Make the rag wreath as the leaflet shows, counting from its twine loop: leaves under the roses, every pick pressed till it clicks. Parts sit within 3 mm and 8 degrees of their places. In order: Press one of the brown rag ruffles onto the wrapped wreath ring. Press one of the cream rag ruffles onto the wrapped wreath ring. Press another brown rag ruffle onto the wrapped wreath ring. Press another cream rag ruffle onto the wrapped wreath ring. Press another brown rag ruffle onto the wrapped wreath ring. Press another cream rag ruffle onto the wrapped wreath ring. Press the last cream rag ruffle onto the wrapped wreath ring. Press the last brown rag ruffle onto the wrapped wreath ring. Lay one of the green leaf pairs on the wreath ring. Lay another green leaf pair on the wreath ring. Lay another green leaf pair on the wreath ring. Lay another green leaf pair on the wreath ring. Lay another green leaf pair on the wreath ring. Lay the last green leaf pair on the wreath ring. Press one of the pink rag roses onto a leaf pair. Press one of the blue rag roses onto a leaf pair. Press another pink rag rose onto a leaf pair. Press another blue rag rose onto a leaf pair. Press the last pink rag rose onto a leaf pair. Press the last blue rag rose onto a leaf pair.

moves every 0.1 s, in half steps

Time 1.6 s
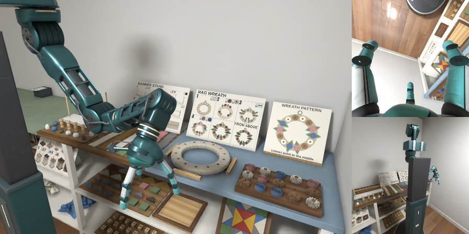C522 R479609387500600500561500579148t500416653i573542653m427542653e437574434

hold
R499498511498492497500t500506500i495497500m505497500
R499496528493480491500t500512500i490494500m510494500
R496492551491470485500t500511500i490494500m510494500
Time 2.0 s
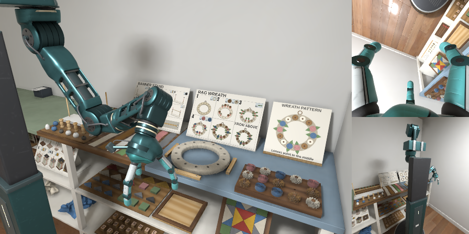C522 R479608391505600497553500585134t500425653i565538653m435538653e435578436

R495486575489464483500t500509500i491495500m509495500
R494482593489462483500t500506500i491495500m509495500
R494480606492462483500t500505500i491495500m509495500
R494480610494462482500t500505500i491495500m509495500
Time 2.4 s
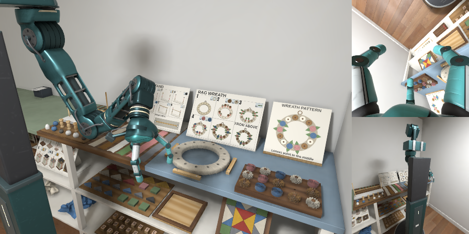C522 R478604412520598493527502596112t500433653i554531653m446531653e425588449

R496482612494464482500t500507500i491495500m509495500
R496482612497464482500t500508500i491495500m509495500
R496480612497464482500t500508500i490494500m510494500
R496480612498460484500t500508500i490494500m510494500
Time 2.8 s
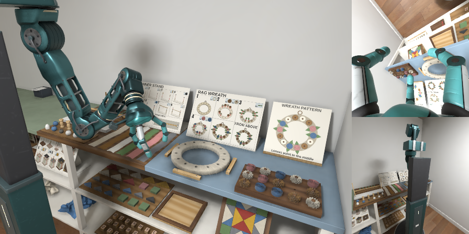C522 R478600433533594495504504600092t500441653i545526653m455526653e414594460

R496480612499456488500t500508500i490494500m510494500
R497480611499452493500t500508500i489494500m511494500
R500480611501452494500t500509500i495497500m505497500
R500480611502454496500t500512500i495497500m505497500
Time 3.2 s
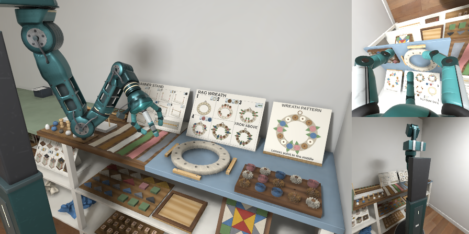C522 R477595461539592507466507594066t500453653i533519653m466519653e409596467

R499480612502458496500t500512500i497498500m503498500
R499478612504462495500t500504499i493496498m507496498
R499480612505464494500t500514495i480488492m520488492
R499480612505468494500t500503499i497498499m503498499
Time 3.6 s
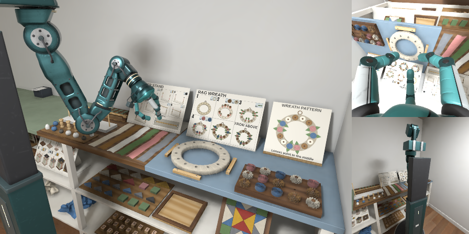C522 R477591482539590518444508583046t500464651i525514651m475514651e409595473

R499480612506470495500t500512498i490494497m510494497
R499478612505472496500t500497503i511506504m489506504
R499480612503474498500t500497502
R499480612502476499500
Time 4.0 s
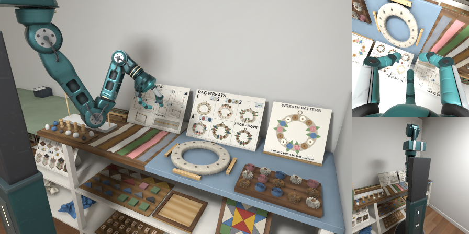C522 R477586510537588529427508568048t500467653i528516652m472516652e413592483

R499478612498474501500
R499478612495472504500t500499500
R499478612492474506500
R499478612491476507500
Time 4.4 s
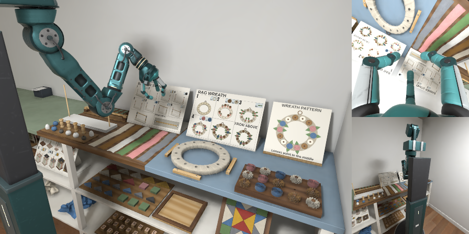C522 R476581535528591530415509552053t500465653i530517653m470517653e418586497

R499478612489480506500
R499478607489484506500
R498480595489490506500
R499484577489498506500
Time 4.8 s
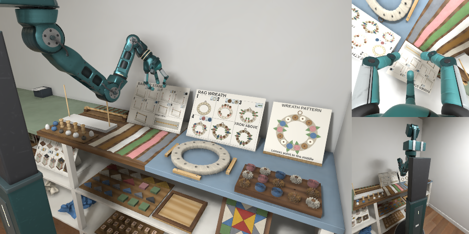C522 R476577556520595524410508543053t500465653i530517653m470517653e422575512

R500488556488504507500
R500494533492504506500
hold
R500498500500500500500
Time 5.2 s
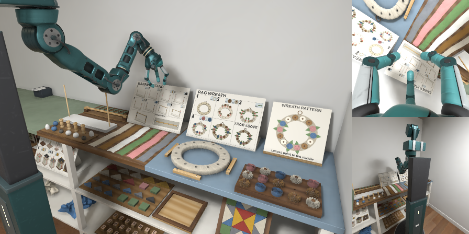C522 R476576562517597519411508544053t500465653i530517653m470517653e423567519

hold
hold
hold
hold
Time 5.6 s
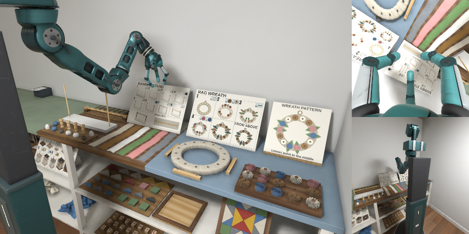C522 R476576562518597519411508544053t500465653i530517653m470517653e423567519

B499500495
B498500487
B496500478
R502500496 B494500470
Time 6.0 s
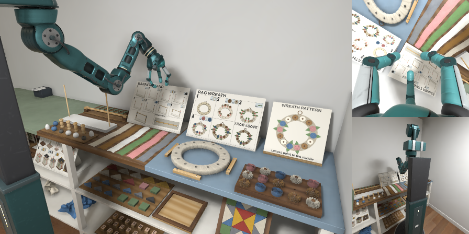C522 R480576557519597518413508548053t500465653i530517653m470517653e425567517

B492500463
B491500455
B490500448
B489501441
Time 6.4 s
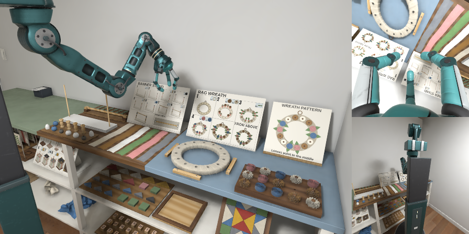C522 R492576537521597515420508560053t500465653i530517653m470517653e431568507

B487501436
R500498497 B486501431
B486501427
B485501423
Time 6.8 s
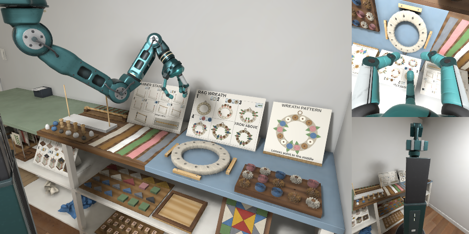C522 R504576506524597511435508575053t500465653i530517653m470517653e438568490

R500500500500502500500 B484501420
R500500500 B484501418
B484501417
B483501417
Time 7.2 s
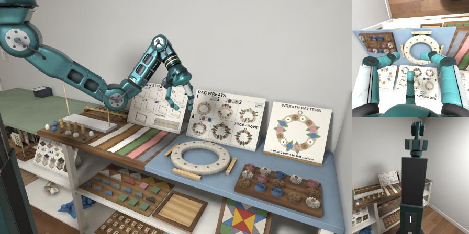C522 R509576472525597505453508588053t500465653i530517653m470517653e441567468

B483501417
B484501419
B485501421
B485501425
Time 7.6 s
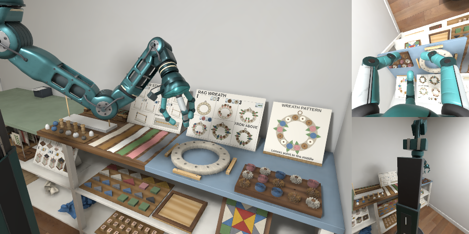C522 R504576429526597498479508597053t500465653i530517653m470517653e439567446

B486501429
B487501434
B488501439
B489501446
